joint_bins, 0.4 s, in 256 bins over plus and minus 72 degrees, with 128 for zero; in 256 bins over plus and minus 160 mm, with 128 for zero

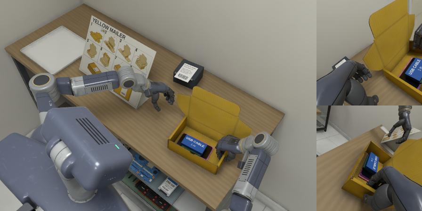R joints 20 55 -35 56 69 -97 -76, 563 -125 919, 0 4 -100, -4 100 4, 4, tips 14 33 124, 21 52 125, 4 53 126, -12 54 122, -28 88 110. L joints 58 86 -91 92 85 -45 23, 567 186 1008, 1 -27 -96, -96 28 -9, 47, tips 15 -16 124, 21 -78 125, 4 -78 125, -13 -79 122, -27 -80 109. Torso joints 596. Base. Camera -76 -316 2011, 48 40 -78, 64 -77 0

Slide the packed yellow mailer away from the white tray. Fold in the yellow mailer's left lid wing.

131 123 129 138 125 132 138 0 129 128 128 128 128 128 128 128 128 128 128 128 128 128 128 128 128 128 128 128 128 128 124 128 128 128 128 128 128 128 128 128 128 128 128 128 128 128 128 128 128 128
